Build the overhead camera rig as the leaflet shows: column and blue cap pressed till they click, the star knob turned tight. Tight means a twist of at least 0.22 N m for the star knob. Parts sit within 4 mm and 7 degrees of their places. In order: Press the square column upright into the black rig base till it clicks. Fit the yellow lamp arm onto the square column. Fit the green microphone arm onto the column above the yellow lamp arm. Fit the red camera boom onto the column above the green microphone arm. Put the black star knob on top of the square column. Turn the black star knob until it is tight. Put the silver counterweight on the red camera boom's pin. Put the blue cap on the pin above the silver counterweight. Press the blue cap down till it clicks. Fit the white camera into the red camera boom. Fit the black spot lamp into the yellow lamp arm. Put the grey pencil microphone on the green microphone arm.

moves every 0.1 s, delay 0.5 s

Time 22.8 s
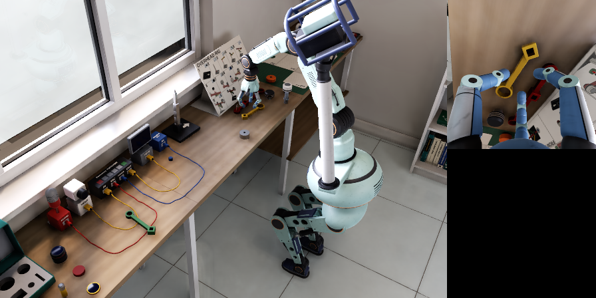C539 R533814726501600500425501566048t500469646i528516647m472516647e580702673

R500520499
R499515500
R500510500
R500506500
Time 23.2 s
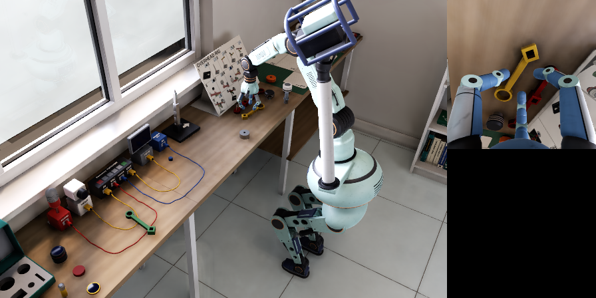C539 R533818726501600500426501567048t500469646i528516647m472516647e579703674

R500503500
hold
hold
hold
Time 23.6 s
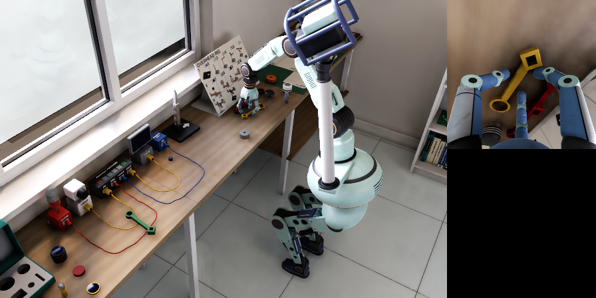C539 R533825726500600501426500567048t500469646i528516647m472516647e577706676

hold
Rt500504501i496498500m504497500
hold
Rt500504500i496498500m504497500
Rt500506500i496497500m505497500
Rt500506500i496497500m505497500
Ri496497500m505497500
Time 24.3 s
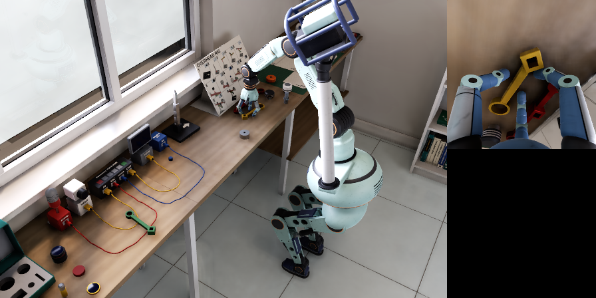C539 R533827726500600501426500567048t500469646i528516647m472516647e576707677

Rt500505500i496498500m505497500
Rt500506500i495498500m505497500
Ri495498500m505497500
Rt500506500i496498500m505497500
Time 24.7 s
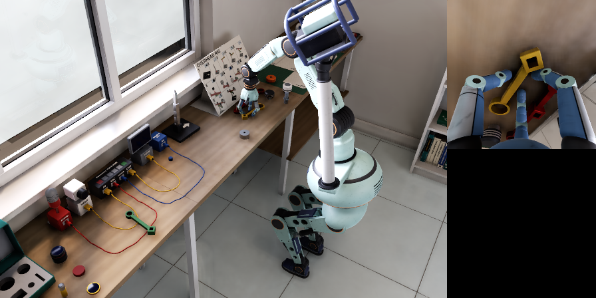C539 R533827726500600501426500567038t500473647i524514647m477513647e576707677

Rt500500499i496497500m501500500
Rt500500499i495497499m500500499
R500500500i495496499
Ri495496499
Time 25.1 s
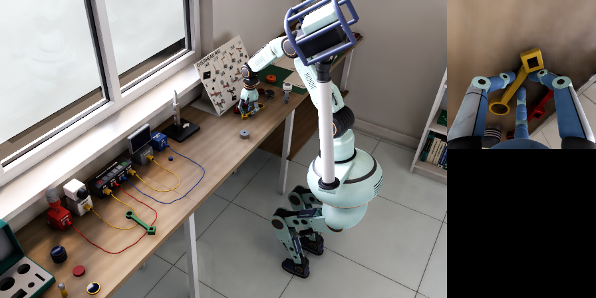C539 R533827726500600501426500567025t500480647i519511647m482510647e576707677

Rt500510496i490493494m512492494
Rt500528484i471482476m532481476
Rt500540468i460476453m543474453
Rt500543463i463474452m537475454
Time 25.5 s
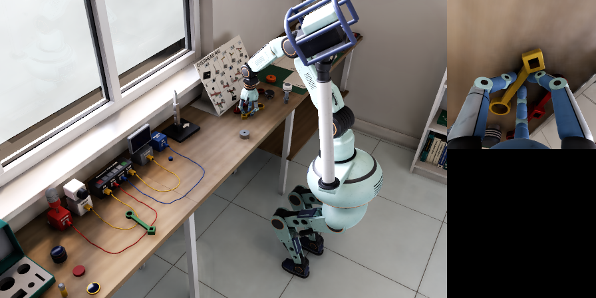C539 R533826726500600501426500567021t500481647i515509647m485510647e576706677

Rt500541465i463474450m536475452
R500499500t500540467i463474451m536474453
hold
hold
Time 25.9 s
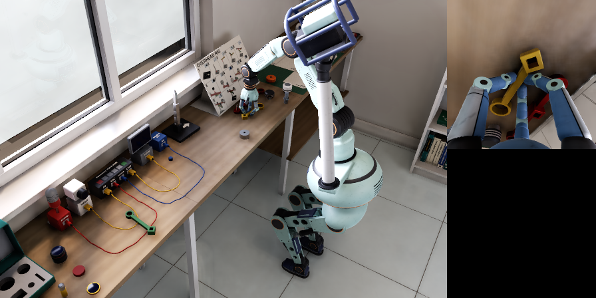C539 R533827726500600501426500567009t500482646i506507644m493507643e576706677

hold
hold
hold
hold
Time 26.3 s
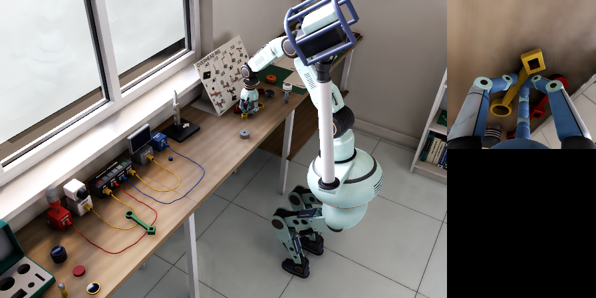C539 R533826726500600501426500567007t500485645i505508643m496508642e576706677

hold
R500487500
R499473500500499500500
R494460500500493500500
R488452500500486500500
R485449499500482499500
R484448499500480499500
R483449500500480500500
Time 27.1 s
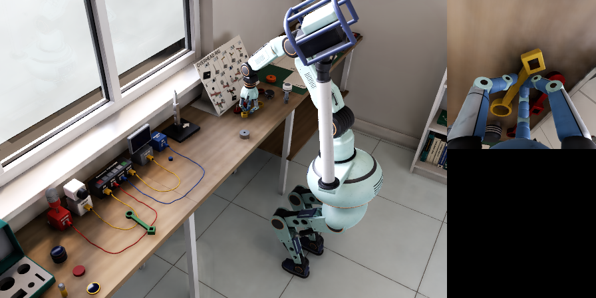C539 R532822726500600501426499567007t500485645i505508643m496508642e577705676

R482448500500480500500
R483449500500480500500
R484452500500481500500
R486459500500483499500
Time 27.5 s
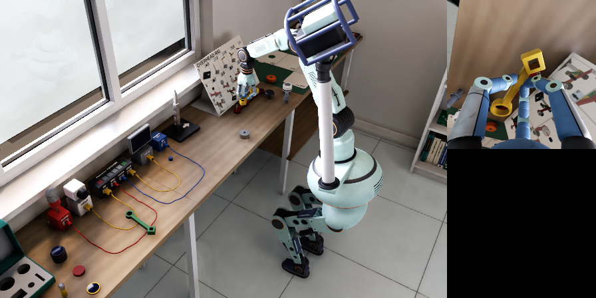C539 R527801725500600501413500549007t500485645i505508643m496508642e581700670

R488468500500487499500
R492478500500491500500
R496487500500495500500
R498494500
